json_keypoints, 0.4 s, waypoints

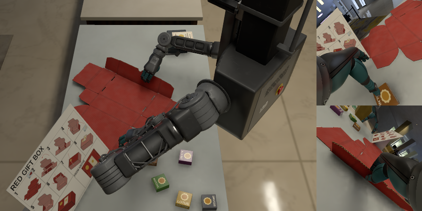R 551 -95 50, 17 21 -96, -24 95 17, 0, tips 15 43 124, 17 55 121, 3 55 120, -12 55 120. L 317 256 84, 0 0 -100, -89 -45 0, 96, tips 15 12 123, 21 -106 124, 4 -106 125, -12 -107 122. Base. Camera -321 872 1416, 41 -49 -77, -76 -65 1
{"right": {"points": [530.5, -121.2, 165.2, 553.0, -105.0, 48.0, 548.1, -85.9, 51.4], "thumb": [15.0, 43.1, 124.1], "index": [16.9, 55.0, 121.3], "middle": [3.1, 54.6, 119.9], "ring": [-12.3, 54.9, 120.2]}, "left": {"points": [316.7, 256.3, 203.6, 264.7, 230.5, 83.6, 368.5, 282.4, 83.6], "thumb": [15.2, 12.3, 123.0], "index": [21.1, -106.0, 124.1], "middle": [4.1, -106.2, 125.2], "ring": [-12.3, -107.0, 121.8]}, "base": [0.0, 0.0, 0.000]}

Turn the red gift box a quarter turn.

{"right": {"points": [534.8, -119.2, 165.1, 556.6, -102.6, 47.8, 551.4, -83.5, 51.3], "thumb": [17.5, 69.4, 111.1], "index": [19.7, 39.9, 113.7], "middle": [4.6, 45.0, 114.5], "ring": [-12.3, 54.7, 120.1]}, "left": {"points": [316.7, 256.1, 203.6, 264.8, 230.3, 83.6, 368.5, 282.2, 83.6], "thumb": [15.2, 11.8, 123.1], "index": [20.9, -105.3, 124.7], "middle": [4.1, -106.4, 125.1], "ring": [-12.2, -107.2, 121.8]}}
